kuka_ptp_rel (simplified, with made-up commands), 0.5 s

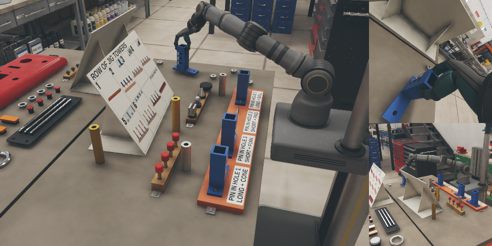R joints 4 63 -68 52 78 60 -39, 619 -292 991, 0 0 -100, 95 -31 0, 34, tips 13 15 105, 19 61 105, 4 62 105. Torso joints 530. Base. Camera 218 1090 1521, 23 -81 -54, -96 -27 0

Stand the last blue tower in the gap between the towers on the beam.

PTP_REL {A1 0.35, A2 -0.43, A3 0.04, A4 -0.75, A5 -0.58, A6 0.55, A7 0.57}
GRIP(19.4)
